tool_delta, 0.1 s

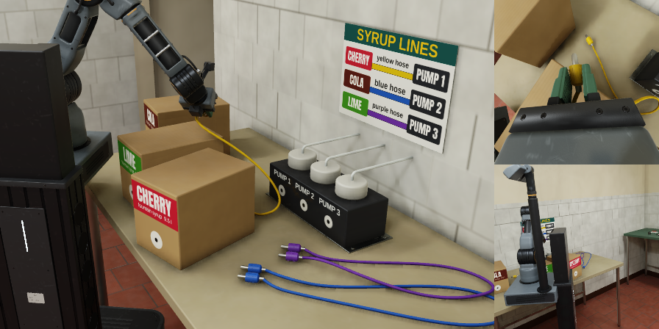R -124 492 1587, 20 65 73, 97 0 -26, 20. Base. Camera 751, 0 39 92, 100 0 0

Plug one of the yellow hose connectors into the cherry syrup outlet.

R490492480495500504480 B500500500
